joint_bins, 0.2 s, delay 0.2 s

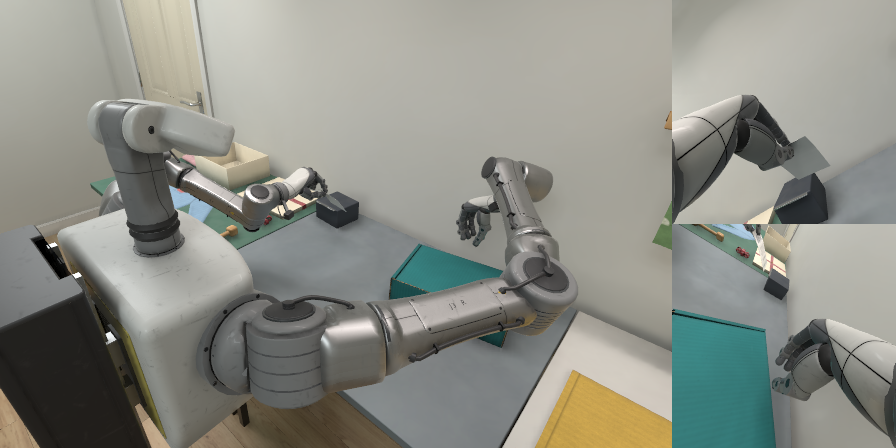R joints 76 46 -53 70 101 -71 -33, 777 -171 167, 0 0 -100, 34 94 0, 20, tips 16 33 134, 25 69 135, 6 68 135, -11 69 131. L joints 57 78 -82 128 -28 -66 114, 651 261 203, 79 -3 -62, -62 2 -79, 0, tips 18 -44 133, 18 -55 134, 7 -49 67, -11 -47 60. Torso joints 637. Base. Camera -111 -499 724, 63 58 -51, 68 -73 1

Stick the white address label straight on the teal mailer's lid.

124 133 131 127 133 124 116 49 128 128 128 128 128 128 128 128 128 128 128 128 135 96 126 128 134 94 113 0 128 128 128 128 128 128 128 128 128 128 128 128 129 128 128 128
